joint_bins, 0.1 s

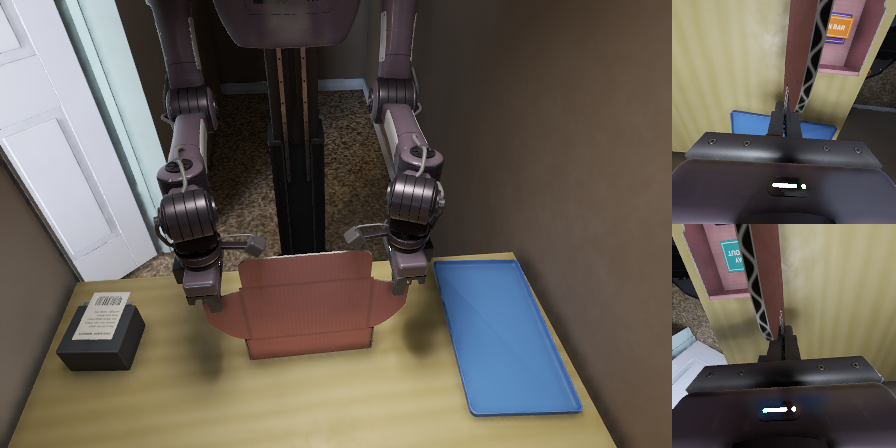R joints 19 -3 -5 80 -7 -99 -78, 545 -164 204, 0 0 -100, 100 1 0, 2. L joints 18 -4 -3 80 -18 -99 -67, 542 158 203, 0 0 -100, -100 -1 0, 2. Torso joints 938. Base. Camera 1013 -12 824, -72 9 -69, 11 99 1

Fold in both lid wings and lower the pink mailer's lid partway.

125 128 128 132 131 129 132 0 124 128 128 133 131 129 133 0 128 128 128 128
